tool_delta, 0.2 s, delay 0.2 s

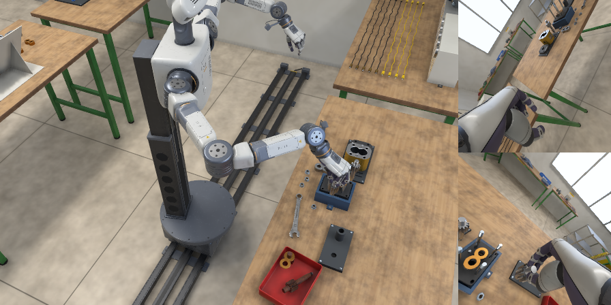R 347 1140 925, -1 100 -7, 91 -2 -41, 9, tips 15 34 124, 24 59 126, 6 59 126, -10 43 56, -22 42 51. L 303 1154 1790, 17 98 12, -66 2 75, 19, tips 15 -23 124, 15 -71 125, 7 -44 74, -10 -41 66, -21 -40 59. Base. Camera 1372, -2 73 69, 100 3 0

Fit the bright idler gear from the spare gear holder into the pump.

R573492448500500500491t502518493i498490497m500491496r500500500l501499501 L500501500t500500500i500500500m500500500l499500500 B500500500
